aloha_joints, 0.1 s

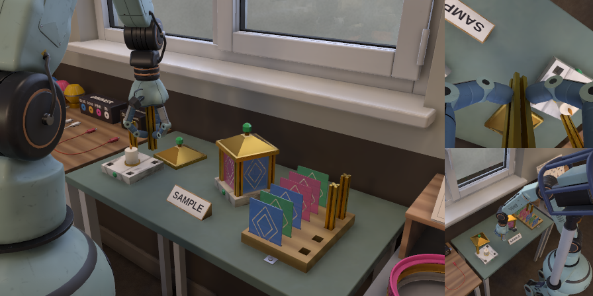R joints -26 24 115 -6 35 -60, 379 194 148, -1 -1 -100, -1 100 -1, 16, tips 0 -15 131, 14 8 132, -14 8 132. Torso joints 277. Base. Camera -244 -576 547, 69 60 -41, 65 -76 -1
[-0.457, 0.421, 1.999, -0.106, 0.617, -1.042, 0.11, 0.000, -0.015, 0.131, 0.014, 0.008, 0.132, -0.014, 0.008, 0.132, 0.277, 0.000, 0.000, 0.000]

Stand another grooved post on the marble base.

[-0.561, 0.493, 1.933, -0.122, 0.609, -0.925, 0.01, 0.000, -0.012, 0.129, 0.006, 0.005, 0.127, -0.006, 0.004, 0.127, 0.277, 0.000, 0.000, 0.000]
